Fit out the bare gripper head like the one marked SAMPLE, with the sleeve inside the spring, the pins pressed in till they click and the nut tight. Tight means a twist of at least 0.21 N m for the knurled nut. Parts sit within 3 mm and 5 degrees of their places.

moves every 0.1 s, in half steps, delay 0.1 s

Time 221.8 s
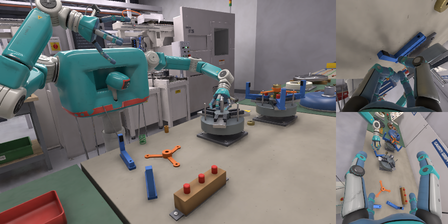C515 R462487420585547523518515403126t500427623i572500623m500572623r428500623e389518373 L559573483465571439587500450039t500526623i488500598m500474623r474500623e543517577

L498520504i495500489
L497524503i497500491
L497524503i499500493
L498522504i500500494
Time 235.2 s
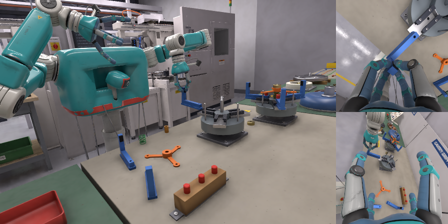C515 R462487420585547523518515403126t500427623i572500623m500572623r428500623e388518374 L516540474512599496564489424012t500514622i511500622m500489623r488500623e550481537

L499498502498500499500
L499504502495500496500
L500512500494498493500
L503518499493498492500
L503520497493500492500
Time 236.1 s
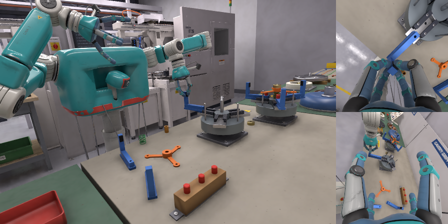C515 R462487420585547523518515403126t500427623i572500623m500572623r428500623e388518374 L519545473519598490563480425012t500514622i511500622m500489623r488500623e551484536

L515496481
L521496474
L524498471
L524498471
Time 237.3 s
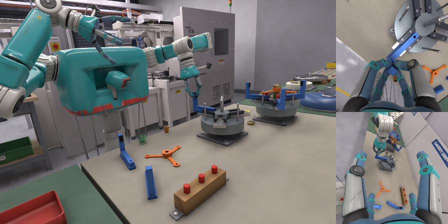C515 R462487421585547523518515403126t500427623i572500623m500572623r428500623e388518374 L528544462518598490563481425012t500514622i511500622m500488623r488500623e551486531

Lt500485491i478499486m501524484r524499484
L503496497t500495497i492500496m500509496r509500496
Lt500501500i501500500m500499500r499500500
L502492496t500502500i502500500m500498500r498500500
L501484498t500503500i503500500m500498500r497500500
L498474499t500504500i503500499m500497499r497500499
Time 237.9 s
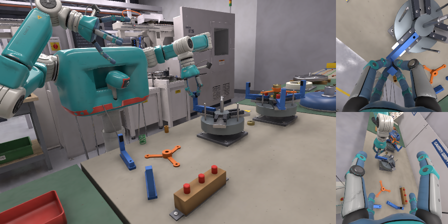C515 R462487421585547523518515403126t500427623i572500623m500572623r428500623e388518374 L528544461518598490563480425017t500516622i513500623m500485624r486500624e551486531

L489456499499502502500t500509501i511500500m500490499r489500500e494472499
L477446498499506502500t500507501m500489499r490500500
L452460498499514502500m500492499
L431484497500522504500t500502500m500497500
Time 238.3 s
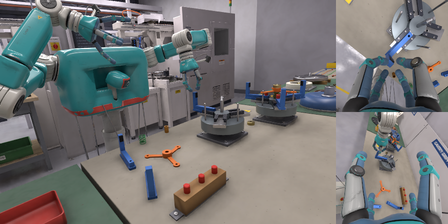C515 R462487421585547523518515403126t500427623i572500623m500572623r428500623e388518374 L526536461517598489562481424032t500523623i521500623m500478623r478500623e550481531

L424518498499524506500
L427544497499522506500
L435566497500518504500
L444580497498516504500
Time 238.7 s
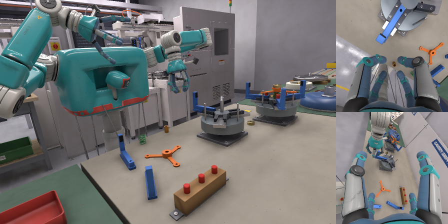C515 R462487420585547523518515403126t500427623i572500623m500572623r428500623e388518374 L510539460512598486549482415037t500525623i525500623m500474623r475500623e549483524

L448586498498516504500
L452586500498516504500
L454582499497514503500
L461572500497512503500e492550474
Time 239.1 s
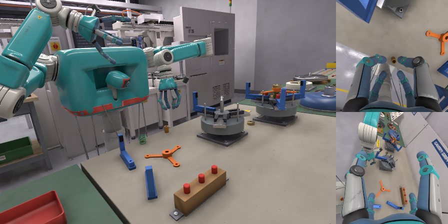C515 R462487420585547523518515403126t500427623i572500623m500572623r428500623e388518374 L499558459507599485538483409037t500525623i525500623m500474623r475500623e548495515

L473552501499508502500e493534481
L485530500499504502500
L493512501
hold
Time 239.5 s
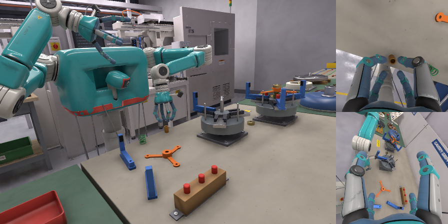C515 R462487420585547523518515403126t500427623i572500623m500572623r428500623e388518374 L493570459505598483533482407037t500525623i525500623m500474623r475500623e546503510

hold
hold
L500508500t500495500i495500500m500505500r505500500
L502520496
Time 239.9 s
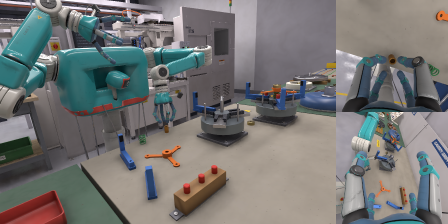C515 R462487420585547523518515403126t500427623i572500623m500572623r428500623e388518374 L492571459504598483533482407037t500525623i525500623m500475623r475500623e546504511

L502528496t500495500m500505500r505500500
L500528496t500495500i495500500m500505500r506500500
L499522497t500495500i495500500m500505500r505500500
L501514498t500495500i495500500m500505500r506500500
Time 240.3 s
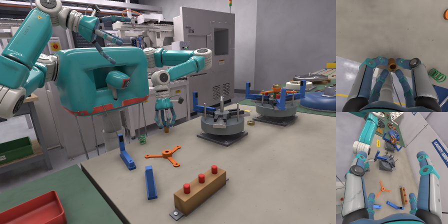C515 R462487420585547523518515403126t500427623i572500623m500572623r428500623e388518374 L493577458504598483533482407025t500518623i519500623m500480623r481500623e546508510

Lt500495500i495500500m500505500r506500500
Lt500495500i495500500m500505500r506500500
Lt500500499i495500500m500501500r501500499
Lt500497498i496500498m500504498r505500497
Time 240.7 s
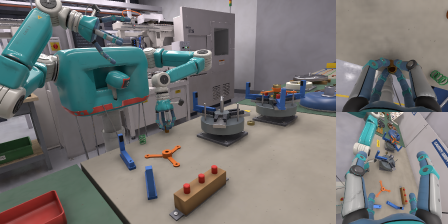C515 R462487420585547523518515403126t500427623i572500623m500572623r428500623e388518374 L493579457504598483533482407017t500514624i515500623m500484624r485500624e546509510

Lt500492496i489500494m500512494r513500493
Lt500489495i486500492m500516492r517500492
hold
hold
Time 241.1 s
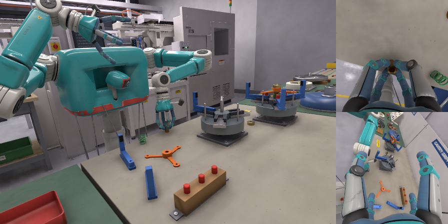C515 R462487420585547523518515403126t500427623i572500623m500572623r428500623e388518374 L493579457504598483533482407015t500513623i514500623m500485623r486500623e546509510

L498496499r515500492
L498488499m500514493
L502474501
L512452497
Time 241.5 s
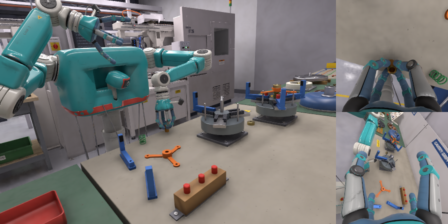C515 R462487420585547523518515403126t500427623i572500623m500572623r428500623e388518374 L493577457504598483533482407014t500513623i514500623m500486623r486500623e546509510

L524432491
L537420486503500499500e510436518
L549412480
L555406477502500501500
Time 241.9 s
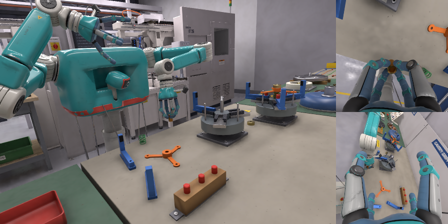C515 R462487421585547523518515403126t500427623i572500623m500572623r428500623e388518373 L500562455505599484533483407014t500513623i514500623m500486623r486500623e547499513

L556406477504500502500
L561416477504500502500
L569426474
L581442471504500502500
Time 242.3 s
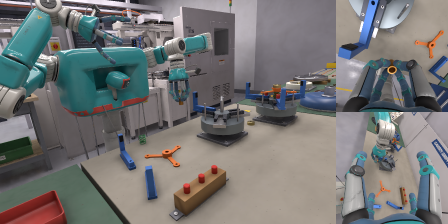C515 R462487420585547523518515403126t500427623i572500623m500572623r428500623e388518373 L513544449504599486533485407014t500513623i514500623m500486623r486500623e548488518

L590454466504500500500
L595466464504500500500
L594470464504500500500
L593474465504500502500
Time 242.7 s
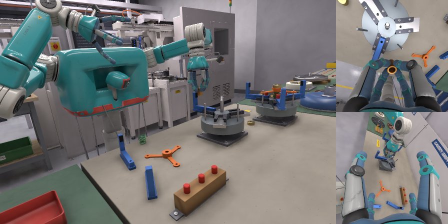C515 R462487420585547523518515403126t500427623i572500623m500572623r428500623e388518373 L533534442502599489533489406014t500513623i514500623m500486623r486500623e548485518

L585482468502502501500t500490495i485500491m500516491r517500491
L561490477503502499500i485500492m500515492r516500492
L537496486t500489494i484500490m500517490r518500490
L516498494t500490495i486500492m500515492r516500491
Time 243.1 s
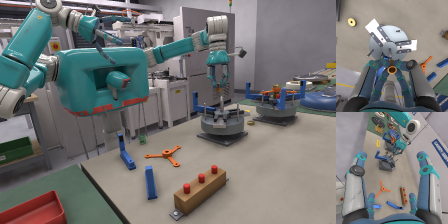C515 R463487420585547522518515403126t500427623i572500623m500572623r428500623e388518373 L548532436501600492532492406014t500513623i513500623m500486623r486500623e546485512

Lt500491496i487500493m500514493r515500492
hold
hold
L499504502497498501500
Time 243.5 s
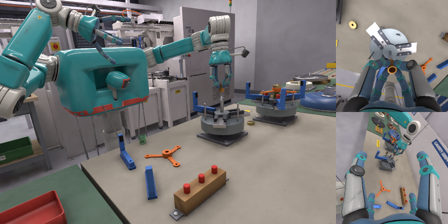C515 R462487420585547523518515403126t500427623i572500623m500572623r428500623e388518373 L550532435502600492532492406014t500513623i513500623m500486623r486500623e545485511

L498512504
L498516504497500503500
L499518502495500502500
L499520502
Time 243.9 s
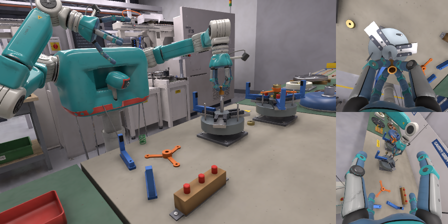C515 R462487420585547523518515403126t500427623i572500623m500572623r428500623e388518373 L550535435500599490533490406014t500513623i513500623m500486623r486500623e546487512

L499520502
L497522501
L497524501
L499528502
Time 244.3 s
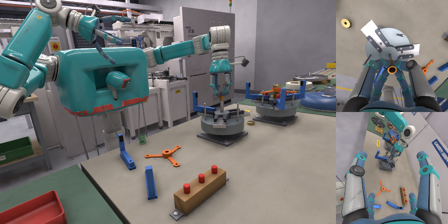C515 R462487420585547523518515403126t500427623i572500623m500572623r428500623e388518373 L550541435500599489533489406014t500513623i513500623m500486623r486500623e547490513

L499532502
L499534502
L499534502
L499530502e501510498
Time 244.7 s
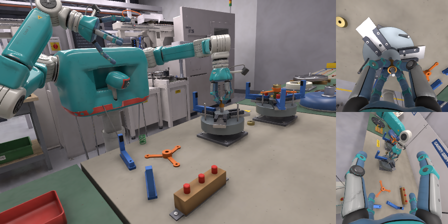C515 R462487420585547523518515403126t500427623i572500623m500572623r428500623e388518373 L551548435500599489533489406014t500513623i513500623m500486623r486500623e547493513

L499524502
L499512502
hold
Lt500490495m499515492r516501491
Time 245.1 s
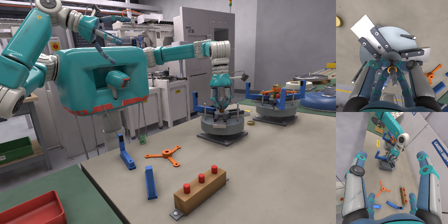C515 R462487421585547523518515403126t500427623i572500623m500572623r428500623e388518374 L551553435500599488533489406016t500514623i514500623m500485623r485500624e547495513

Lt500489494i484501492m499517491r518501490
Lt500491495i487500493m499514493r514500492
Lt500497499i496500498m500505498r505500498
L499498502t500501500i501500500m500499500r499500500
L499496502t500502500i502500500m500498500r498500500
L499492502t500503500i503500500m500497500r497500500
L499482502t500504500i504500500m500496500r496500500
L497468501t500512500i512500500m500488500r488500499
L497444501t500513500i512500501r488500500
L493426501i510500500m500491500r490500500
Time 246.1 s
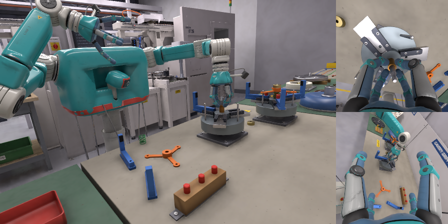C515 R463487420585547523518515403126t500427623i572500623m500572623r428500623e388518374 L551551435500599489533489406023t500518623i518500623m500482623r482500624e547494513

L475430502499498502500t500504500
L453444503497496503500
L427472502496494505500
L405500501495492506500
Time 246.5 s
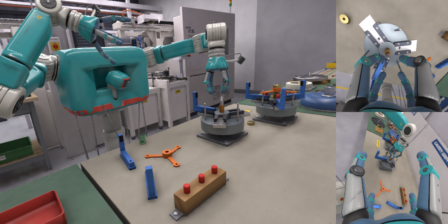C515 R462487420585547523518515403126t500427623i572500623m500572623r428500623e388518374 L545536435499599487535488407044t500529623i529500623m500471623r471500624e547487514

L396520501493492506500
L398532502493490506500
L398540502493490506500
L401544501495492506500
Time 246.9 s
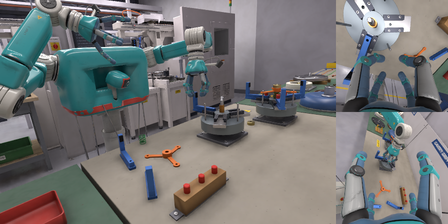C515 R462487420585547523518515403126t500427623i572500623m500572623r428500623e388518374 L524539435497598482541485410045t500529623i529500623m500471623r471500624e547488513

L403546502495492506500
L404546502495490506500e488520468
L403548502495492506500
L403546502493492506500
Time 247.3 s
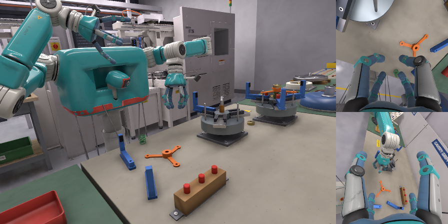C515 R462487420585547523518515403126t500427623i572500623m500572623r428500623e388518374 L505549435494598479547484413045t500529623i529500623m500471623r471500624e545493507

L403546502492492507500
L407546501494492508500
L413546502495492506500
L424544503496492505500
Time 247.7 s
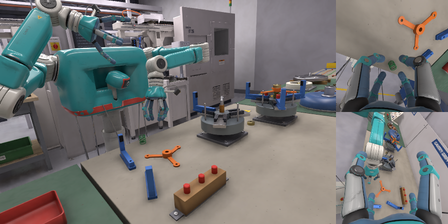C515 R462487420585547523518515403126t500427623i572500623m500572623r428500623e388518374 L484560435491596473553482417045t500529623i529500623m500471623r471500624e540501497

L451532502
L475522502499498502500
L490510502
L497500501
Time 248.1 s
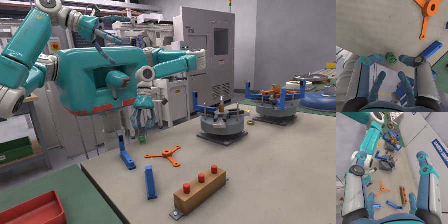C515 R462487420585547523518515403126t500427623i572500623m500572623r428500623e388518373 L470569435489595471557482420045t500529623i529500623m500471623r471500624e534508491

hold
hold
L497510497498500499500t500494500i496500501m500505500r506500500
L496522494
L494530493t500494500i495500500m500505500r506500500
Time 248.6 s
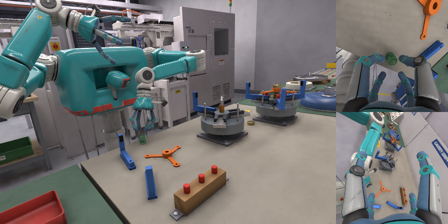C515 R462487420585547523518515403126t500427623i572500623m500572623r428500623e388518374 L469570435489595470558482420044t500529623i529500623m500471623r471500624e534509491

L495530491t500494500i494500500m500506500r506500500
L496524494t500494500i494500500m500505500r506500500
L497514497t500494500i494500500m500506500r506500500
L498504499t500500499i494500500m500506500r500500499
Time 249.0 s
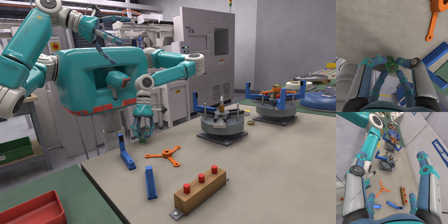C515 R462487420585547523518515403126t500427623i572500623m500572623r428500623e388518374 L468577433489595470558482420028t500520624i522500624m500478623r479500624e532513490

L498500499t500499499i498500499m500502499r502500499
Lt500493497i491500496m500509496r510500496
Lt500488495i486500493m500513493r516500493
Lt500488495m500514493r516500493
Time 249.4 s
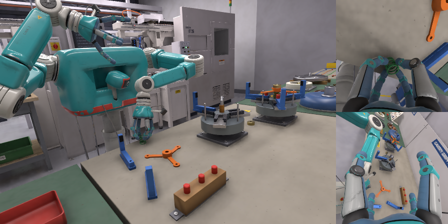C515 R462487420585547523518515403126t500427623i572500623m500572623r428500623e388518374 L468578432489595470558482420025t500519623i519500623m500480623r480500623e532514489

Li486500493
L499496502m500514493
L499488502i485500493m500515493
L504476502t500489495r515500493e504480500
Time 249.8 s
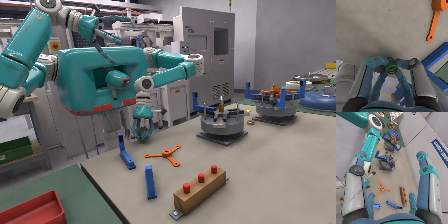C515 R462487420585547523518515403126t500427623i572500623m500572623r428500623e388518374 L468578432489595470558482420023t500517623i519500623m500481623r482500623e532514489

L522460501502494501500r516500493
L541448501504486502500t500488494m500516492r516500492
L565440503504478502500i484500492
L582440504506472501500r517501492
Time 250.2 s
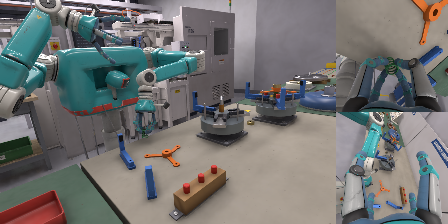C515 R462487420585547523518515403126t500427623i572500623m500572623r428500623e388518374 L473570432490595471562483423023t500517623i519500623m500481623r482500623e535508492

L591438504508468502500i483501492m500517492
L593438503508468502500t500487494
L592440505506468501500i483501491m500518491r518501491
L591440504507468499500i482501491r518501491
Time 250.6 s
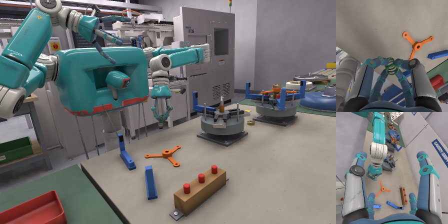C515 R462487420585547523518515403126t500427623i572500623m500572623r428500623e388518373 L493557433495596474578487439023t500517623i519500623m500481623r482500623e542500501

L591440504507466499500i482501491r518501491
L593438503504466500500t500486493m500519490r519501490e510458531
L595440504504468500500i481501490r519501490
L594442506505468498500
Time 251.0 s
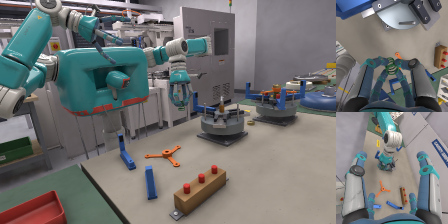C515 R462487420585547523518515403126t500427623i572500623m500572623r428500623e388518373 L513545434501598478591490460022t500517623i519500623m500481623r482500623e546491510

L595450504503466497500
L598456503503464497500
L597466505503466497500
L588476505502470496500
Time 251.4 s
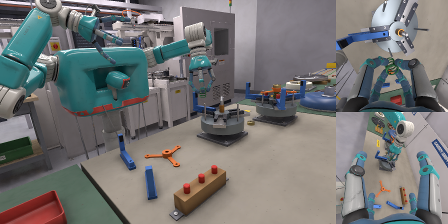C515 R462487420585547523518515403126t500427623i572500623m500572623r428500623e388518373 L535534434507598482598490485022t500517623i518500623m500481623r482500623e547486514

L565488503502476496500
L539496502501486498500
L514498502
L503498503499498497500
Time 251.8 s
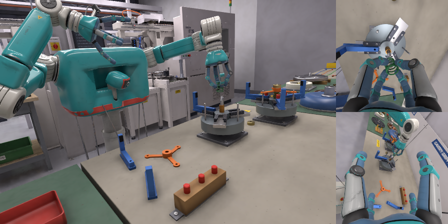C515 R462487420585547523518515403126t500427623i572500623m500572623r428500623e388518373 L550531435512598485599489502022t500517623i518500623m500481623r482500623e547485515

hold
L497498501500500500500
hold
hold
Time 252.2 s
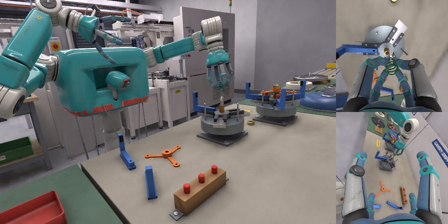C515 R462487420585547523518515403126t500427623i572500623m500572623r428500623e388518373 L550531435513598485599488503022t500517623i519500623m500481623r482500623e547485515

L499504502496500498500
L497512501494500495500
L499520502494500495500i481501491r519501491
L499526502495500496500i481501491r519501491
